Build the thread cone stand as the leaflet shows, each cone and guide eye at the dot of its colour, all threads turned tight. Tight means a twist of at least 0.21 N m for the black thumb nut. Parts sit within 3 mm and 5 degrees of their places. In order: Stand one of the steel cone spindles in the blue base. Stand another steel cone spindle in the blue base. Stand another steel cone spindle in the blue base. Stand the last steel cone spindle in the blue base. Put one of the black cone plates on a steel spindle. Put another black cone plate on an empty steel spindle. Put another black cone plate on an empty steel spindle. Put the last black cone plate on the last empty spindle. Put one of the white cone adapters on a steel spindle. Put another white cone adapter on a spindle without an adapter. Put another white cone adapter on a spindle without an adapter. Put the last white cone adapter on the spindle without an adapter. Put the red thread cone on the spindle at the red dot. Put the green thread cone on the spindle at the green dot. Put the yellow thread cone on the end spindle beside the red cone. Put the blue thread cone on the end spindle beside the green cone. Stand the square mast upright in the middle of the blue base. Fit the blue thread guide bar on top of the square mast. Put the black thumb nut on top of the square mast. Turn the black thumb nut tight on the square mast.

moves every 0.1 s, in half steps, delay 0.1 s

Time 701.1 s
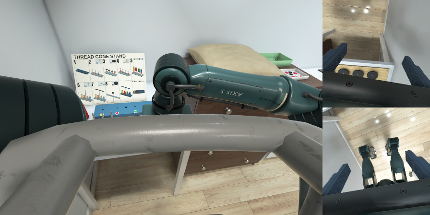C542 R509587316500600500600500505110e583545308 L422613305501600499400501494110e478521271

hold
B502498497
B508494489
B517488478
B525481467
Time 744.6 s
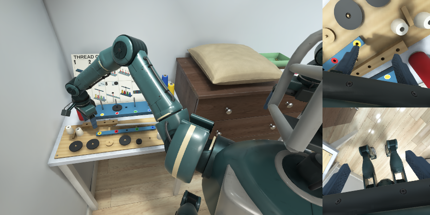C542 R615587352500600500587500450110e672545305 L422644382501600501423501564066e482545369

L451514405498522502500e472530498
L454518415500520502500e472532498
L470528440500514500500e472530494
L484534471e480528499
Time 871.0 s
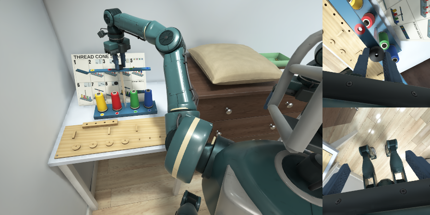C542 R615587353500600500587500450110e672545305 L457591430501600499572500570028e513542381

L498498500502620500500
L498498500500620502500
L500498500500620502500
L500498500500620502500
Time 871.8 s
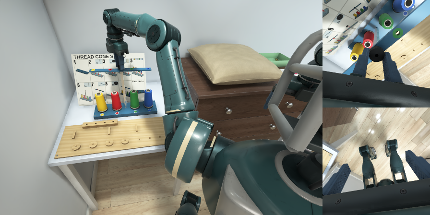C542 R615587352500600500587500450110e672545305 L457591430501600499552499414028e506535374

L500498502500544502500
L498498500500540500500
L500498500502540500500
L500498500502542500500
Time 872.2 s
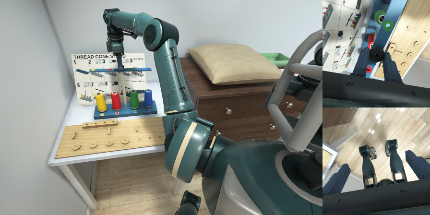C542 R615587353500600500587500450110e672545305 L457591430501600499525499403028e505535373

L500498500500558502500
L500498500500572502500
L500498500500552500500e483496489
hold
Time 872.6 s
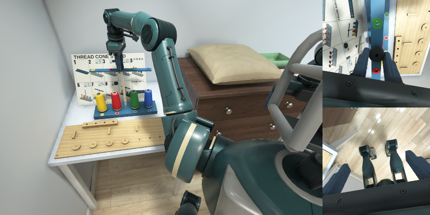C542 R615587353500600500587500450110e672545305 L457591430500600499484499401028e503533371

hold
L500498500500500500500
L500498500500494500511
L500498500500464500500
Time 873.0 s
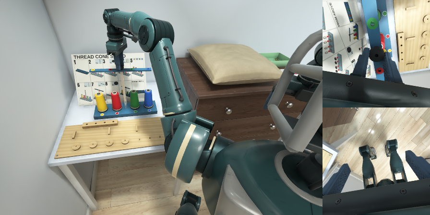C542 R615587353500600500587500450110e672545305 L457591430501600499476499403028e502533370

L502500500500428500500
L502502500500400500500
L500502500500386500500
L500500500500378500500
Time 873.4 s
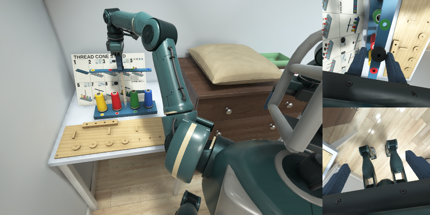C542 R615587352500600500587500450110e672545305 L457591430501600499530499405039e506535373

L500500500500378500500
L500502500500378500500
L500502500500378500500e515514515
L500500500500376500500
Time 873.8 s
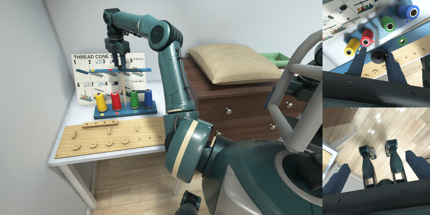C542 R615587352500600500587500450110e672545305 L457591430500600499593499463039e510538377

L500500500500376500500
L500500500500378500500
L500500500500378500500
L500500500500378500500
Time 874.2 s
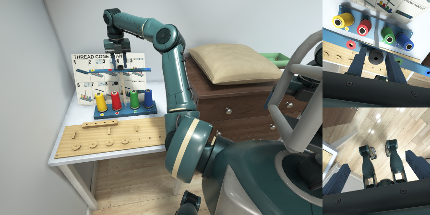C542 R615587352500600500587500450110e672545305 L457591430501600499592500539039e512541380

L500500500498378500500e509516509
L500500500498378500500
L500500498500378500500
L500502500500378502500
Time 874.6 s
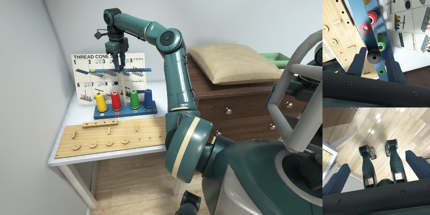C542 R615587352500600500587500450110e672545305 L457591430501600499529501596039e514544383

L502502500500378500500
L500500500500378500500
L500500500500376500500
L500500500498376500500
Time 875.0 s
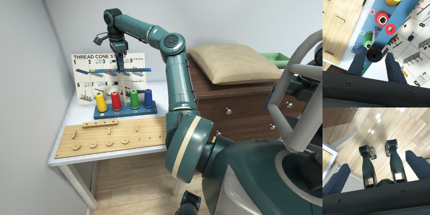C542 R615587352500600500587500450110e672545305 L457591430500600499445501583039e516548385

L500500500500380500500e500510506
L500502500500390500500
L500500500500414500484
L500500500500480500500
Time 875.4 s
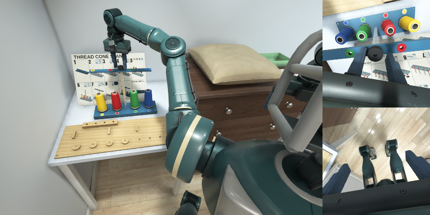C542 R615587352500600500587500450110e672545305 L457591430501600499401501513039e516551387

L500500500500552500500
L500500500500598500500
L500500500500618500500
L498500500500624500491
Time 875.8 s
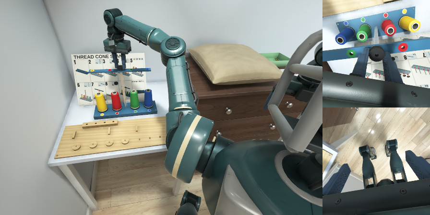C542 R615587352500600500587500450110e672545305 L457591430501600499405501532028e516551387

L498500500500624500500e495478488
L498500500500624500500
L500500500500624500500
L500500500500624500500
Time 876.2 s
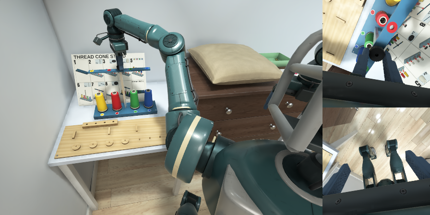C542 R615587352500600500587500450110e672545305 L457591430501600499466501594028e515547384

L500500500502624500500
L500498500502626500500
L500498502500626500500e489480483
L500498502500624500500
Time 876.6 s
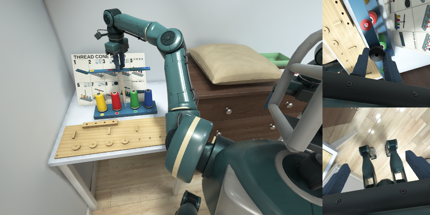C542 R615587352500600500587500450110e672545305 L457592430501600499552500585028e514544382

L498498500500624500500
L498498500502624500500
L500498500502624500500
L500498500500624500500
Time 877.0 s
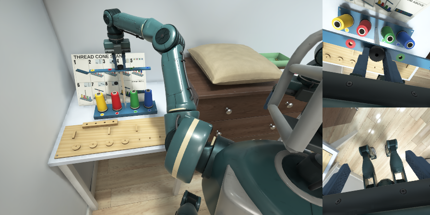C542 R615587353500600500587500450110e672545305 L457592430501600499599499512028e511540379

L500498500500624502500e480480479
L498498500500624500500
L498498500502626500500
L500498500502624500500
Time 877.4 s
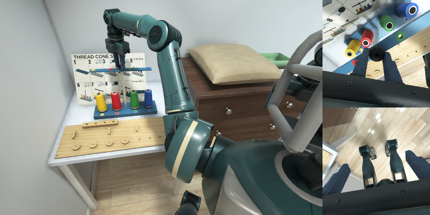C542 R615587352500600500587500450110e672545305 L457592430501600499563498423028e506536374

L500498500502622500500
L500498500502612500500
L500498500502594500500
L500498500500558500500
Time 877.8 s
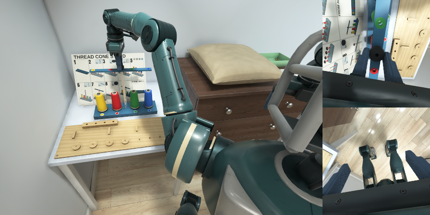C542 R615587353500600500587500450110e672545305 L457592430501600499494499400028e503534371

hold
hold
hold
hold
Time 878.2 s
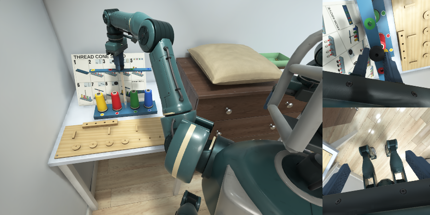C542 R615587353500600500587500450110e672545305 L457592430501600499468499405028e501534371

hold
L502498500
hold
hold
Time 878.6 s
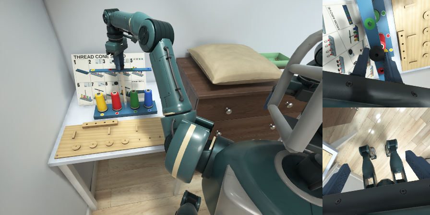C542 R615587353500600500587500450110e672545305 L457591430501600499469499405028e502534371

hold
L500500500500464500510
L500500500500424500500
L502500500500396500500
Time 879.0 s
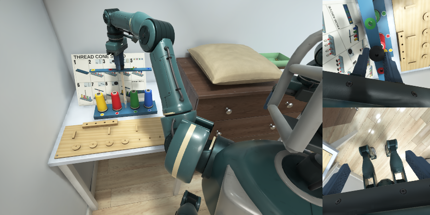C542 R615587352500600500587500450110e672545305 L457591430501600499477499403030e502534371

L500500500500384500500e521506513
L500500500500378500500
L500500498500376500500
L500502500500376500500
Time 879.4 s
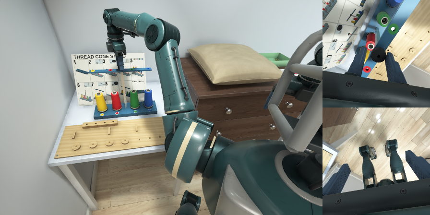C542 R615587352500600500587500450110e672545305 L457591430501600500554499416038e507535374

L500500500498376500500
L500500500498376500500
L500500500500376500500
L500500500500376502500e513514511
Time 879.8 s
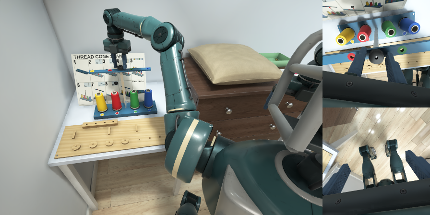C542 R615587352500600500587500450110e672545305 L457591430501600499600499490038e511539378

L500502500500376500500
L500500500500376500500
L500500500500376500500
L502500500498376500500
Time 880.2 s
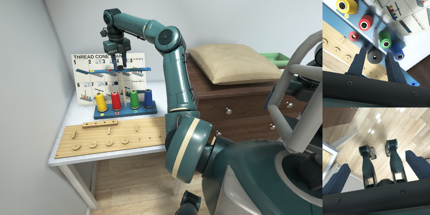C542 R615587352500600500587500450110e672545305 L457591430501600499570500572038e513542381

L502500500498376500500
L500502500500376502500
L500502500500376502500
L500500500500376500500e503512508
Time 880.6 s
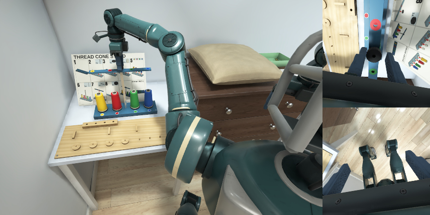C542 R615587353500600500587500450110e672545305 L458591430500600499488501599038e516547384

L500500500500376500500
L500500500500376500500
L500500500500378500500
L500500500500388500500
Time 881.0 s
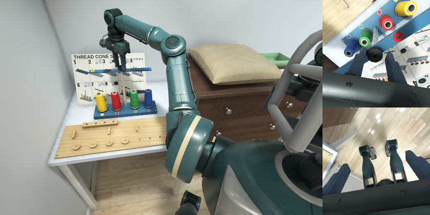C542 R615587352500600500587500450110e672545305 L458591430500600499415501553038e516550386

L500500498500412500484
L500502498500480500500
L500500500500552500500
L500500502500598498500
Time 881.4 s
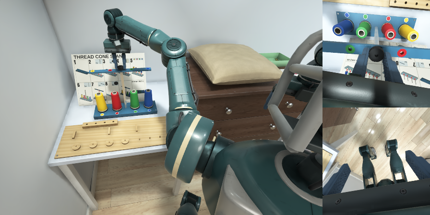C542 R615587352500600500587500450110e672545305 L458591430500600499400500500028e517552387

L498500500500616500500e495480490
L498500500500624500492
L500500500500624500500
L500500500500624500500
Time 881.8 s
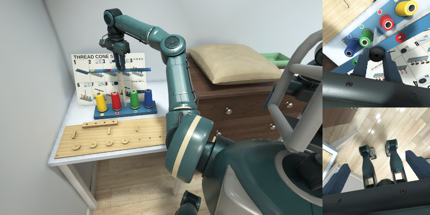C542 R615587352500600500587500450110e672545305 L458591430501600499429501571028e516549386

L500500500500624500500
L500500500500624500500
L498500500500624500500e491478485
L498500500502626500500
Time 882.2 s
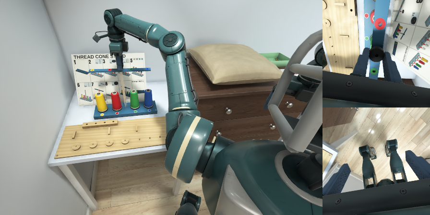C542 R615587352500600500587500450110e672545305 L458591430500600499522501598028e515545383

L498500500502626500500
L500500502500624500500
L500500502500624500500
L500500500500624500500
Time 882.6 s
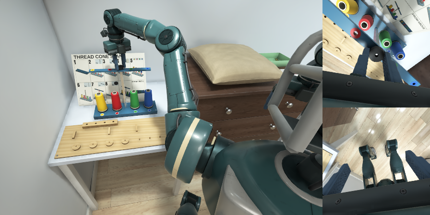C542 R615587352500600500587500450110e672545305 L458592430501600499584500553028e513542381

L498500500502624500500
L498500500502624500500e480478479
L498498500500624500500
L500498500500624500500
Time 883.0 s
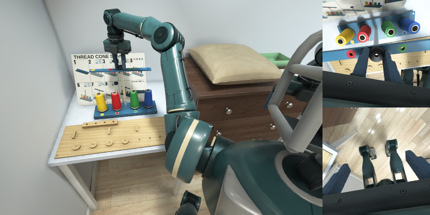C542 R615587352500600500587500450110e672545305 L458592430501600499595499467028e510538377

L500498500502624500500
L500498500502626500500
L500498500502624500500
L500498502502612500500e475488480
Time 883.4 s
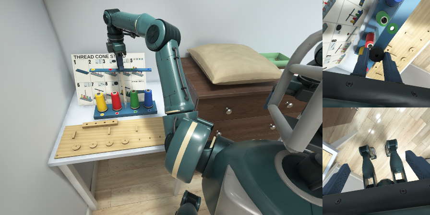C542 R615587352500600500587500450110e672545305 L458592430501600499534499406028e506535374

L500498502502594500500
L500498500502556500500
L500498500502522500500
hold
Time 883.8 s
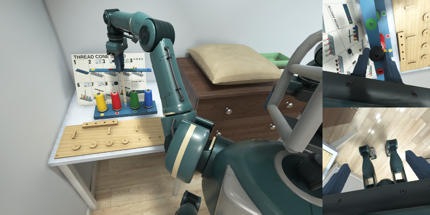C542 R615587353500600500587500450110e672545305 L457592430501600499469499405028e502533370

hold
hold
L500498500500462500511
L500498500500422500500
